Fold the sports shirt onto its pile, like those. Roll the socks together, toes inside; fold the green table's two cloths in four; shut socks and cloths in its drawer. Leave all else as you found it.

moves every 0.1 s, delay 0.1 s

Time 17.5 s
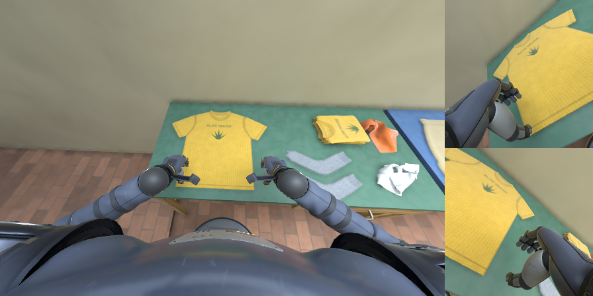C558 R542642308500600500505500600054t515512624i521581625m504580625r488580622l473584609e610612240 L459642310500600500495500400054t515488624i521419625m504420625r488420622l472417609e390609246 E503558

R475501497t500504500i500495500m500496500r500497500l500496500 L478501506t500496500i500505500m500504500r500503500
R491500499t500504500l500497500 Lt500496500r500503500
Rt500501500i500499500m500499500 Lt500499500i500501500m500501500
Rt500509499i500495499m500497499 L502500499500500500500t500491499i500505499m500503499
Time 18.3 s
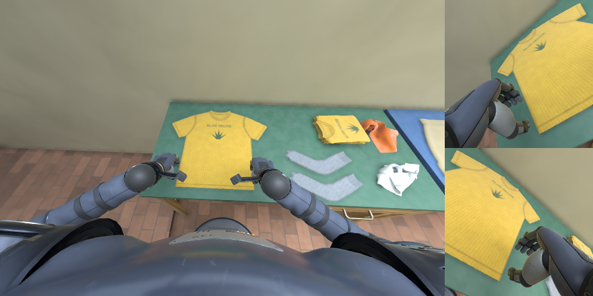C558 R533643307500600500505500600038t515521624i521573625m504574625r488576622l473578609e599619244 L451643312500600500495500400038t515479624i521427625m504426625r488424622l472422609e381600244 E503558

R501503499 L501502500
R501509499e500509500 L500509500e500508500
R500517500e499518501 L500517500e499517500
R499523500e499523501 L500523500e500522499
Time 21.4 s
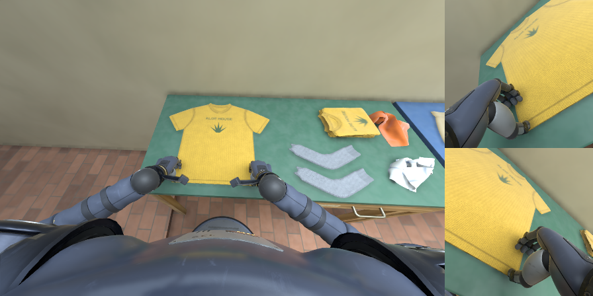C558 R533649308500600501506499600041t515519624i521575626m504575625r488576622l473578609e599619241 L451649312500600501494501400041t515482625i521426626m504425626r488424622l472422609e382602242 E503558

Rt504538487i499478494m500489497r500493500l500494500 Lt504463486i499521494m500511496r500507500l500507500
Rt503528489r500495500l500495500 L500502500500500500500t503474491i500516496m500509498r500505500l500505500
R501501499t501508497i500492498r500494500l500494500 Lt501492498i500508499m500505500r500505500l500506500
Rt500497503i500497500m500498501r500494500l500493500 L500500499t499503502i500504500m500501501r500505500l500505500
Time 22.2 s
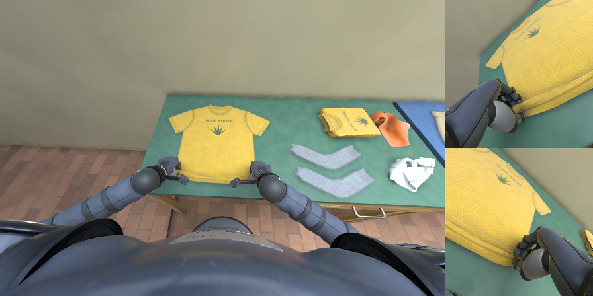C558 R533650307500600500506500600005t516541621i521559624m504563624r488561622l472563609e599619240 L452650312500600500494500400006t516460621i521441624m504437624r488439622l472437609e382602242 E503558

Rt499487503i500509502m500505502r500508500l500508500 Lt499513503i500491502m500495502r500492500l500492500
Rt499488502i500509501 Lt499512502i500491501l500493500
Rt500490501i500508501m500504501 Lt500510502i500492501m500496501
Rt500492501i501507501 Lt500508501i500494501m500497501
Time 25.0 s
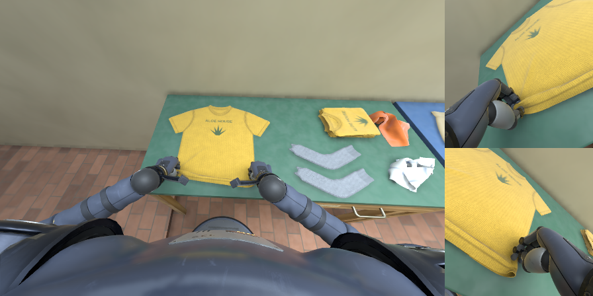C558 R533650307500600500506500600000t516566611i523546621m504549621r488552622l472554610e599619240 L452649312500600501494501400000t516452620i516438625m503442624r488445622l472443609e382602242 E503558

Ri498503503m500500503 Li504524490
Rt501484509i499498500m500497501
Ri499496499
hold
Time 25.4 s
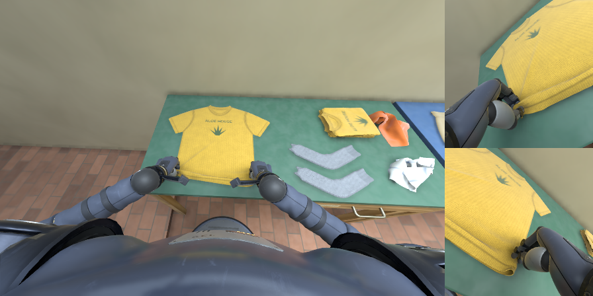C558 R533649307500600500506500600000t513562617i522551626m503549626r488547622l472549610e599619241 L452650312500600501494501400000t516452620i515438625m503443624r488446622l473444609e382602242 E503558

Rt503495502i498491497m501495498 L499502500
R500500501500500500500t505510493i497482492m502491495 L500500501500500500500
Rt507520484i496475487m502487492
Rt506519486
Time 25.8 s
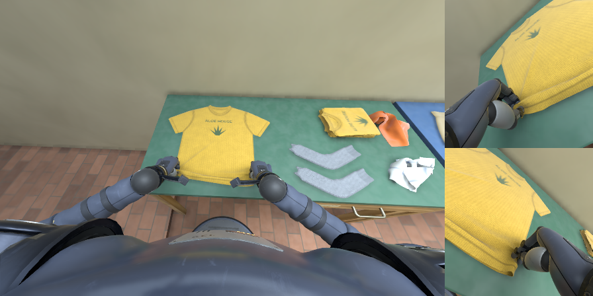C558 R533649307500600500506500600000t514562616i521550626m504548626r488547622l472549610e599619241 L452649312500600501494501400000t517452620i516438625m503443624r488446622l473444609e382601242 E503558

hold
Ri497480489
L500501500
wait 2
R500499499t505513491i497484491m501491494r500501500l500501500
R500497499501500500500t503499500i498493496m500497497r500503500l500503500
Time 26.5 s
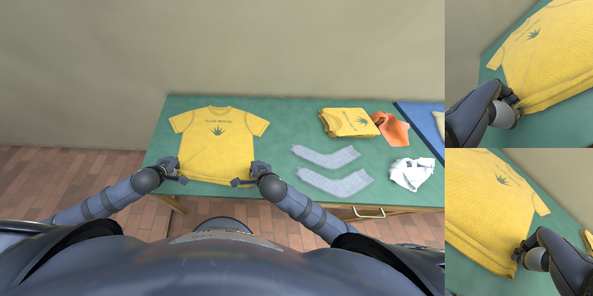C558 R533649308500600500506500600000t514563616i522547624m504546625r488547622l472549610e599619241 L452649312500600501494501400000t517452620i516438625m503443624r488446622l473444609e382602242 E503558

R500495500t501477508i500507501m500510500r500508500l500510500
R500494500501500500500t501472509i500512502m500511501r500511500l499514501
R500493500502500500500t502471510i500512502m499511502r500508500l500509500
R500494500t501470510i500513502m500509502r500506500
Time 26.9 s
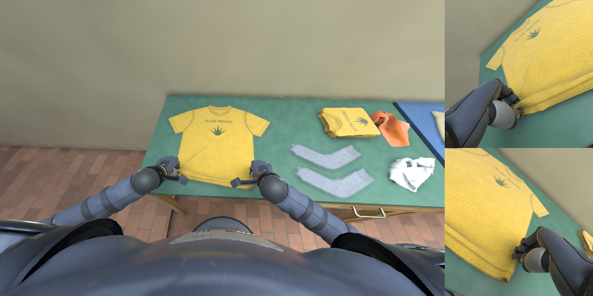C558 R533647307500600502506498600000t514562614i522549623m504549622r488556622l472560610e599619241 L452649312500600501494501400000t517452620i516438625m503443624r488446622l473444609e382602242 E503558

R500496498t500468511i500515502m500514503r500507500l501505499
R499498497t500467511i502517502m499514502r500507500
R499500496t500466512i503518503m499512503l500506500
R499500496t499462513i503521504m499517504r500505500l500506500
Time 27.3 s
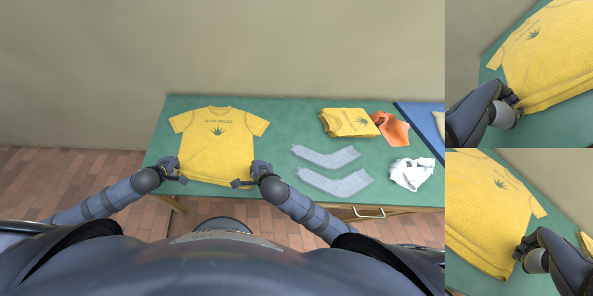C558 R533646306500600503506497600000t514560614i522550620m503554622r488564622l473565609e599619240 L452649312500600501494501400000t517452620i516438625m503443624r488446622l473444609e382602242 E503558

R499500496t499465511i503518504m499512503l500504500
R499500496t500478503i500512501m501511501r500506500l500505500
R499500496t500493499i498505500m501505500r500504500
R499500496t501491499i498509500m501509500r500509500l500509500
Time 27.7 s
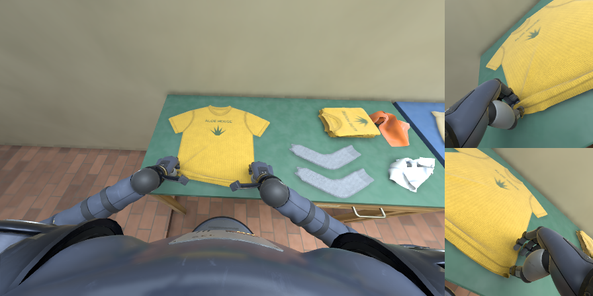C558 R533646305500600503506497600032t513523626i524571624m503570625r488569622l473571609e599619239 L452649312500600501494501400000t517452620i516438625m503443624r488446622l473444609e382602242 E503558

Ri498506501
R500500499t501495500
hold
hold
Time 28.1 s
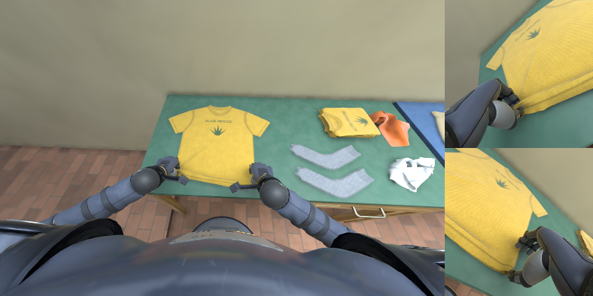C558 R532646304500600503506497600046t514516625i522578625m503577626r488577622l473579609e599619238 L452649312500600501494501400000t517452620i516438625m503443624r488446622l473444609e382602242 E503558

R500501500t501501499i499499500
R498503501m501500500
R497506503
R496507504
R496507503
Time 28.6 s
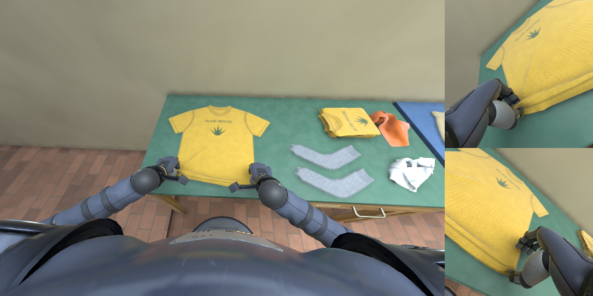C558 R532647305500600503506497600045t515517624i521577625m504577626r488577622l473579609e599619238 L452649312500600501494501400000t517452620i516438625m503443624r488446622l473444609e382602242 E503558

R497505502
R499504501
R500503500
R500503499
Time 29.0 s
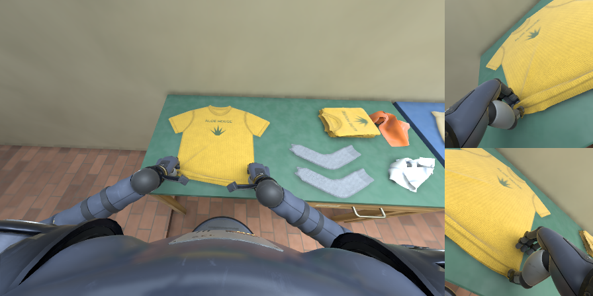C558 R531649305500600503506497600045t515517624i521577625m504577626r488577622l473579609e597620239 L452649312500600501494501400000t517452620i516438625m503443624r488446622l473444609e382602242 E503558

hold
Rt501499501
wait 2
R501503500t501503500i500498500m500498500r500494500l500494500
Rt501512498i500494499m500496499
R500503500501500499500t502520496i500490499m500494499
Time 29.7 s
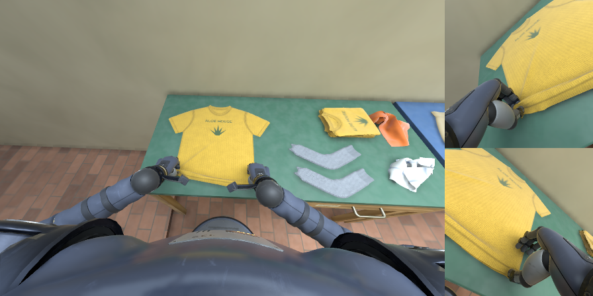C558 R531649305500600503506497600044t515518624i521576625m504577626r488576622l473578609e598620239 L452649312500600501494501400000t517452620i516438625m503443624r488446622l473444609e382602242 E503558

Rt502519496i500490499m500494499r500497500l500497500
Rt501514497i500491499m500494499r500496500l500496500
Rt500504499i500495499m500495499r500495500l500495500
Rt499498501i500498500m500496500r500495500l500495500
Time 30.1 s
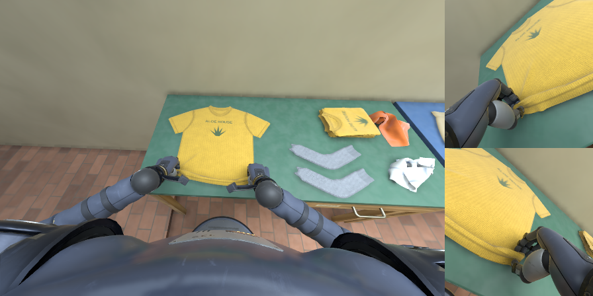C558 R531650305500600504506496600016t517537621i521566624m504570624r488570622l472572609e597620238 L452649312500600501494501400000t517452620i516438625m503443624r488446622l473444609e382602242 E503558

Rt499495502r500496500l500496500
Rt499494502i500501501m500500501r500499500l500499500
Rt499492502i500502501r500502500l500502500
Rt499491502i500503501m500501501r500503500l500503500
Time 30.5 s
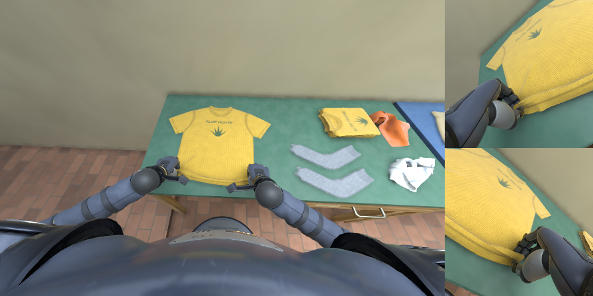C558 R531650305500600504506496600016t516535622i521565624m504567624r488565622l472567609e597620238 L452649312500600501494501400000t517452620i516438625m503443624r488446622l473444609e382602242 E503558

Rt500495502i500501501m500499501r500501500l500501500
Rt500503500i500499500r500496500l500496500
Rt501511497i500494498m500497499
Rt502517495i500491497m500495498r500495500l500495500
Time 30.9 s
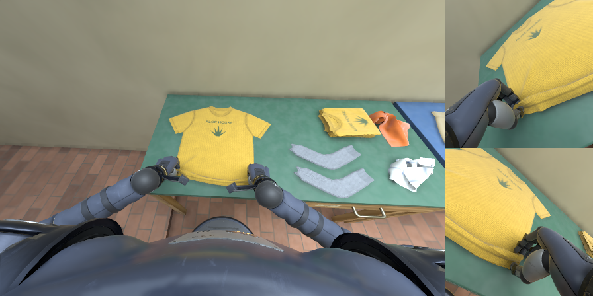C558 R531650305500600504506496600020t515531623i521566625m504567625r488566622l472568609e597620238 L452649312500600501494501400000t517452620i516438625m503443624r488446622l473444609e382602242 E503558

hold
Rt501510497i500494499
Ri500494499m500498500r500499500l500499500
Rt500508498m500497500r500498500l500499500
Rt500508497i499493498m500496499l500498500
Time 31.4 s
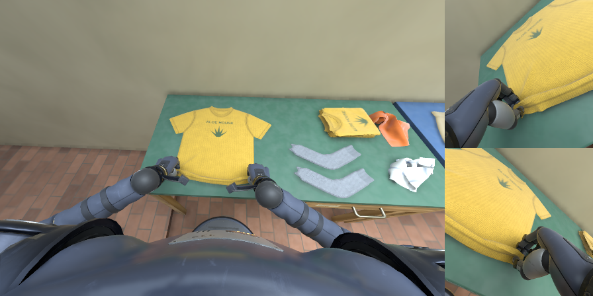C558 R531650305500600504506496600003t517543621i521560624m504563624r488561622l472563609e597620238 L452649312500600501494501400000t517452620i516438625m503443624r488446622l473444609e382602242 E503558

Rt501509497i499492498m500496499r500498500l500498500
Rt501509496m500496499r500498500l500497500
hold
Rt501510496i500491497m500496499r500498500
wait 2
Rl500499500
Rt501511496
hold
Rr500499500
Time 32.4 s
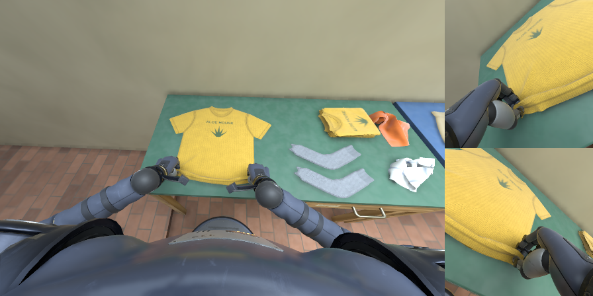C558 R531650305500600504506496600001t517544621i521560624m504560624r488557622l472559609e598620238 L452649312500600501494501400000t517452620i516438625m503443624r488446622l473444609e382602242 E503558

Rm500496499
Ri500490497
R501500500 L500500500
R501496502l501499500 L500495501
R501490504t500512495m500496498r500499500 L500490502
R500486506i499490497 L500486502501500500500
R500485506 L499486502
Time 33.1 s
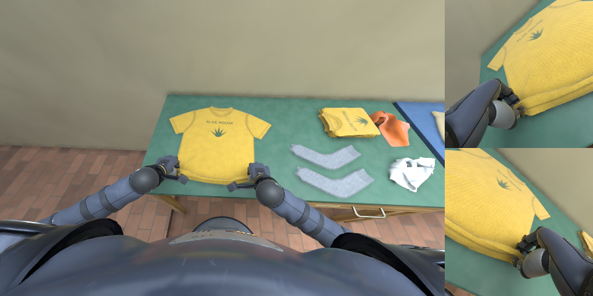C558 R531648306500600504506496600001t517543622i522559625m504559624r488556622l473558609e597620239 L452647312500600501494501400000t517452620i516438625m503443624r488446622l473444609e382601242 E503558

R501485505m501496499e500499512 L500486502501499500500
R501485505l500499500 L500486502501499500500
R500485505 L500486502
R500484506t501513495i499489497r500499500 L500485504501500500500
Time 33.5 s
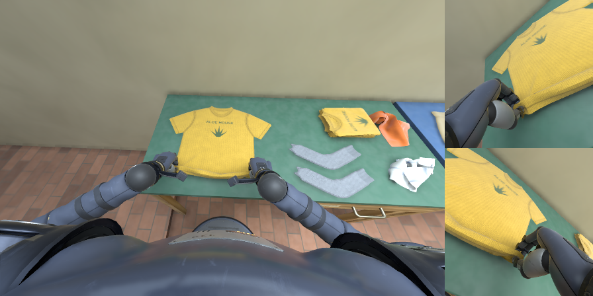C558 R531641308500600504506496600001t517543622i521559625m504559625r488555622l473557609e597620244 L452641313500600502495502400000t517452620i516438625m503443624r488446622l473444609e382600244 E503558

R500480511m500495498 L501481511
R501476518 L501476517
R502474522t501514494i500489496m500495498r500499500l500499500 L501473521
R502473522i500488496 L501473522
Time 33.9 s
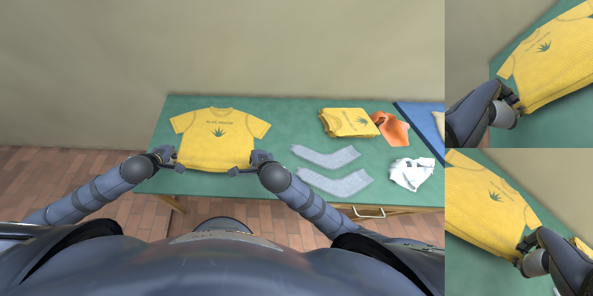C558 R531633313500600504506496600001t516543622i521559625m504559625r488554622l473557609e594621251 L452633317500600503495503400000t517452620i516438625m503443624r488446622l473444609e382601249 E503558

R501472521m500495498 L501473522
R501472521 L501472521
R501473521t501515494e492491531 L501472521
R501473522 L502473522
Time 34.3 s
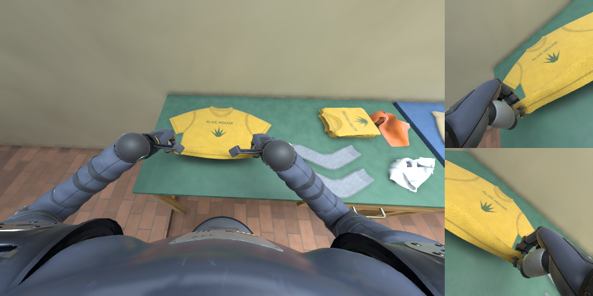C558 R532621322500600504506496600000t516543622i522558626m504558625r488554622l473556609e589619263 L452621327500600503495503400000t517452620i516438625m503443624r488446622l473444609e386601260 E503558

R502473522r500499500l500499500 L502473522
R502472521 L501473521
R501472521m500495498 L500473521
R500472520e498480530 L501472520
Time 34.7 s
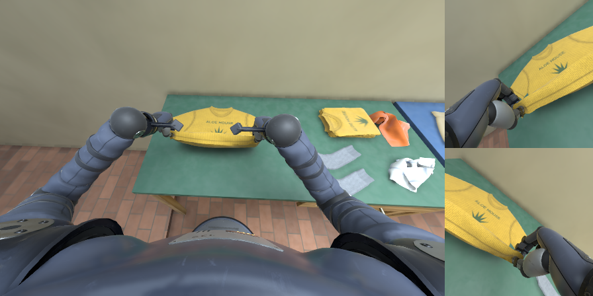C558 R532610331500600504506496600000t516543622i522558626m504558625r488553622l473555609e585614276 L453610336500600503495503400000t517452620i516438625m503443624r488446622l473444609e390600273 E503558

R500470513e523459537 L501469512
R501467504e538443539 L501466504e504485524
R503465499e535439533 L501465500e497476522
R501464498e525444526 L500465499e491467521
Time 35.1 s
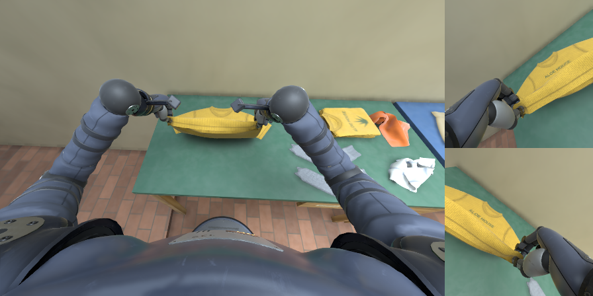C558 R533597337501600504506496600000t516543622i522558626m504558625r488553622l473555609e592599290 L453597341500600503495503400000t517452620i516438625m503443624r488446622l473444609e393596283 E503558

R500464499e517449521 L499465499e490463519
R499465499e512453517 L499465500e491462518
R500465500e509456514 L499465500e492462515
R501465500e506458511 L500464500e493462513
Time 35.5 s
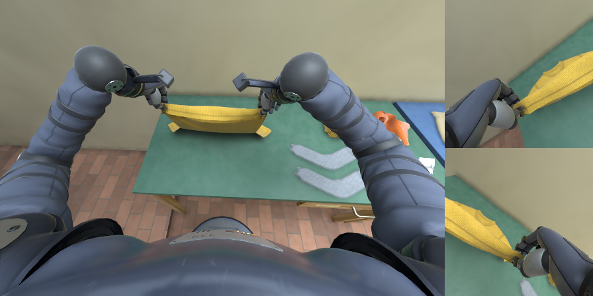C558 R533582337501600504506496600000t516543622i522558626m504558624r488553622l473555609e600576300 L453582341500600503495503400000t517452620i516438625m503443624r488446622l473444609e390581292 E503558

R501464500e504460508 L500464500e494461511
R500465499e503462506 L500466499e495462508
R499471495e503466503 L500471495e494469504
R499476490e504470500 L499476490e493474500
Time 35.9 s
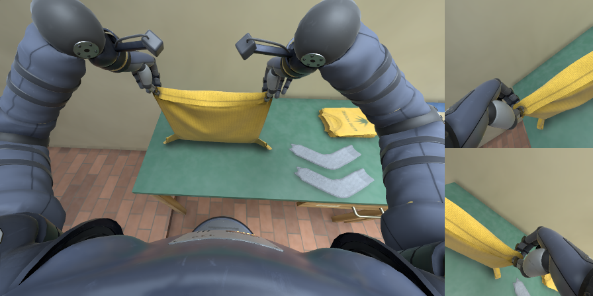C558 R533567337500600504506496600000t517543622i522558626m504558624r488553622l473555609e601559304 L453567341500600503495503400000t517452620i516438625m503443624r488446622l473444609e387564297 E503558

R500479488e504472499 L499478488e493476498
R500479488e503473498 L499479488e496475498
R499479488e503474498 L500479488e496475498
R499479488e502474497 L500479488e496475498
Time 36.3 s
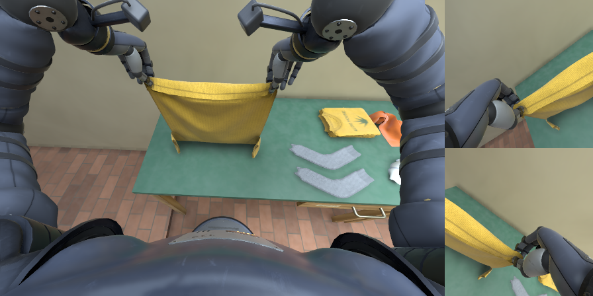C558 R533557332500600504506496600000t517543622i522558626m504558624r488553622l473555609e603546304 L453557337500600503495503400000t517452620i516438625m503443624r488446622l473444609e385553297 E503558

R500479488e502474496 L499479488e497476495
R500478488e501475495 L499479488e496477496
R499478488e501476495 L499478488e497477495
R499480488e501477494 L499479488e498478495
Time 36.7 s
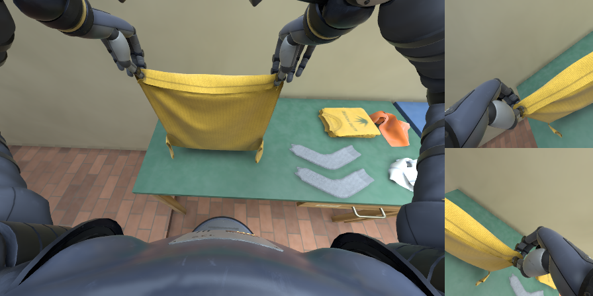C558 R532548327500600504506496600000t517543622i522558626m504557624r488553622l473555609e604535303 L452548332500600503495503400000t517452620i516438625m503443624r488446622l473444609e383543295 E503558

R499485488e502478492 L499484488e496480492
R499489487e504479490 L500489487e494483491
R500491486e505479489 L500491487e495484489
R500491486e505479488 L499491487e495485489
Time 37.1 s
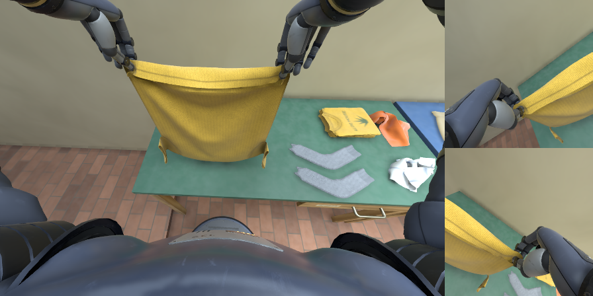C558 R532541322500600504506496600000t517543622i522558626m504557624r488553622l473555609e605526299 L452541326500600503495503400000t517452620i516438625m503443624r488446622l473444609e381534291 E503558

R499491487e505479487 L499491486e495485489
R499491487e504479487 L499492486e495486489
R499492486e504480486 L499492487e496486488
R500492486e504481485 L499492487e496486488
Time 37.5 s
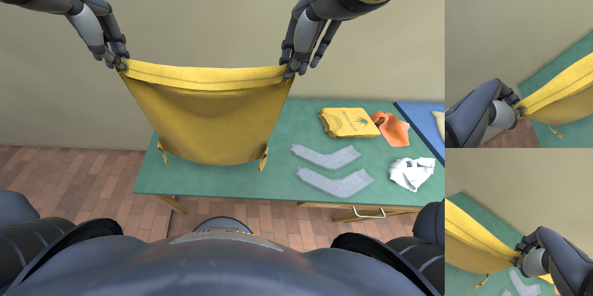C558 R532538316500600504506496600000t517543622i522558626m504557624r488553622l473555609e606517294 L452538321500600504495504400000t517452620i516438625m503443624r488446622l473444609e379528287 E503558

R500491486e503481485 L500491486e497487488
R499491487e503481484 L500491486e497487489
R499492487e503481483 L499491487e498490491
R499491486e503482483 L499491487
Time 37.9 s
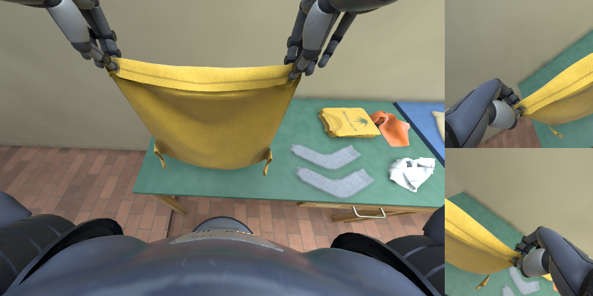C558 R531534311500600504506496600000t517543622i522558626m504557624r488553622l473555609e608508288 L452534315500600503495503400000t517452620i516438625m503443624r488446622l473444609e378523281 E503558

R499491486e502483482 L499492487e499492493
R499492488e502485483 L500492487e498490490
R500495492e501491489 L500495492
Re501497496 L500498497m502510496
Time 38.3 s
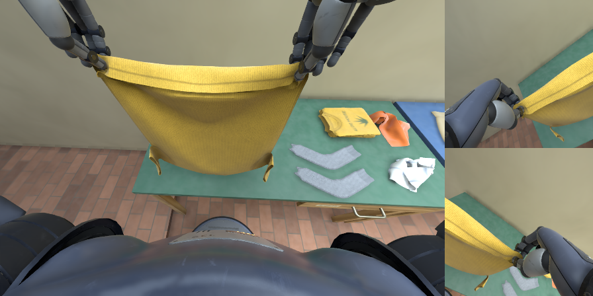C558 R531531305500600504506496600000t517543622i522558626m504557624r488553622l473555609e609501280 L451531310500600503495503400000t517452620i516438625m503443624r488446622l473444609e377519278 E503558

hold
hold
Lm501510495r500501500
Ll500501500
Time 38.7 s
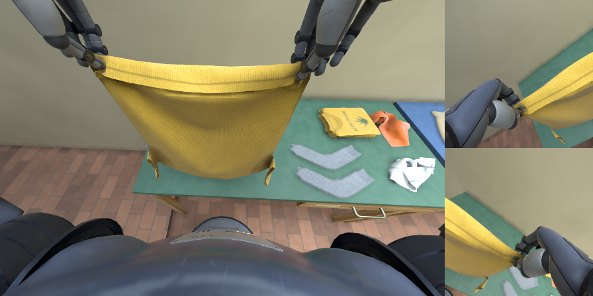C558 R531530304500600504506496600000t517543622i522558626m504557624r488553622l473555609e609500279 L451530309500600503495503400000t517452620i516438625m504443625r488446622l473444609e377518277 E503558

L500499498
R500499499
hold
hold
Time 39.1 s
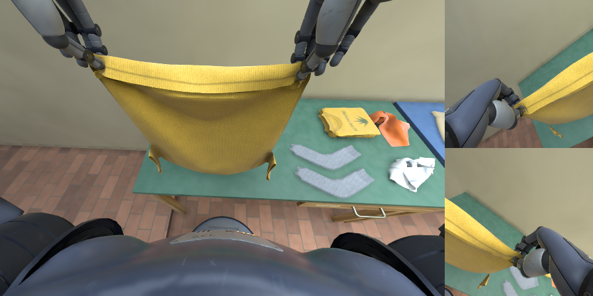C558 R531530304500600504506496600000t517543622i522558626m504557624r488553622l473555609e609500279 L451530309500600503495503400000t517452620i516438625m504443625r488447622l473445609e377518278 E503558

hold
hold
hold
hold
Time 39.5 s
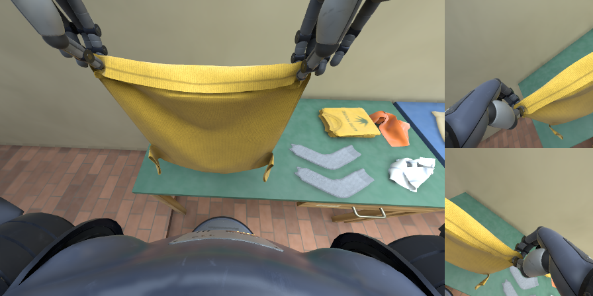C558 R531530304500600504506496600000t517543622i522558626m504557624r488553622l473555609e609500279 L451530309500600503495503400000t517452620i516438625m504443625r488447622l473445609e377518277 E503558

hold
hold
hold
hold
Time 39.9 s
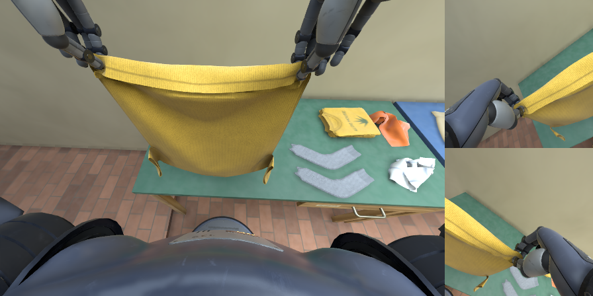C558 R531530304500600504506496600000t517543622i522558626m504557624r488553622l473555609e609500279 L451530309500600503495503400000t517452620i516438625m504443625r488447622l473445609e377518277 E503558

hold
hold
hold
hold
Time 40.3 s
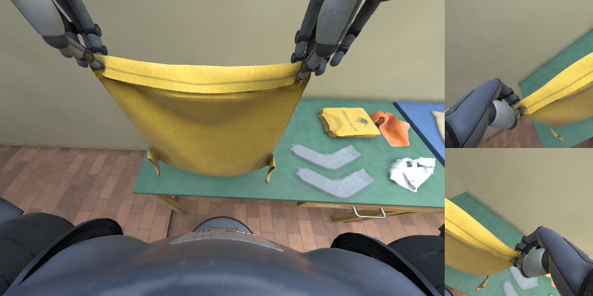C558 R531530304500600504506496600000t517543622i522558626m504557624r488553622l473555609e609500279 L451530309500600503495503400000t517452620i516438625m504443625r488447622l473445609e377518277 E503558

hold
hold
hold
hold
